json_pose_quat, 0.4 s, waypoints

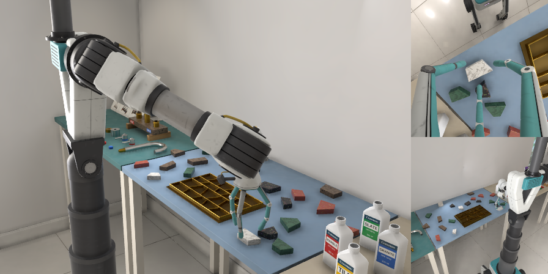R 443 -198 42, 0 0 -100, 77 64 0, 78, tips 0 -45 200, 39 23 200, -39 23 199. Base. Camera -234 -1247 752, 43 85 -31, 89 -45 0
{"arm": {"position": [0.443, -0.198, 0.042], "rotation": [0.001, 0.424, 0.906, -0.001], "gripper": 0.078, "thumb": [0.000, -0.045, 0.200], "index": [0.039, 0.023, 0.200], "middle": [-0.039, 0.023, 0.199]}, "base": [0.000, 0.000, 0.000]}

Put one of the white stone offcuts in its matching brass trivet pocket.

{"arm": {"position": [0.443, -0.197, 0.022], "rotation": [0.002, 0.420, 0.908, -0.001], "gripper": 0.062, "thumb": [0.000, -0.036, 0.200], "index": [0.032, 0.018, 0.200], "middle": [-0.033, 0.019, 0.199]}}
